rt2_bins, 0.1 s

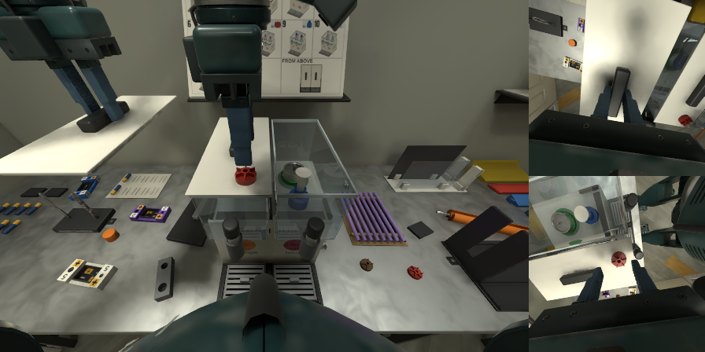R 320 26 410, 0 0 -100, -100 0 0, 51. L 394 256 423, 0 -1 -100, 0 -100 1, 21. Base. Head 0 41. Camera 113 0 532, 75 0 -66, 0 -100 0

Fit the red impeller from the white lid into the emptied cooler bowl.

0 127 128 119 128 128 128 138 128 128 128 128 128 128 254 128 128 128 128 128
